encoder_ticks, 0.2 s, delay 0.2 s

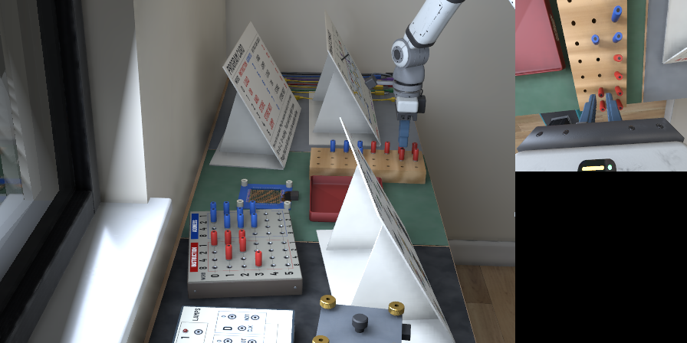R joints 62 45 100 0 35 -55, 317 -493 89, 0 -1 -100, -12 -99 1, 18. Torso joints 512. Base. Camera 703 1344 880, -1 -90 -43, -100 2 0
2758,2565,3181,2046,2441,1417,18,512,0,0,2048

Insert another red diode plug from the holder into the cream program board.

2758,2584,3179,2045,2423,1418,18,512,0,0,2048
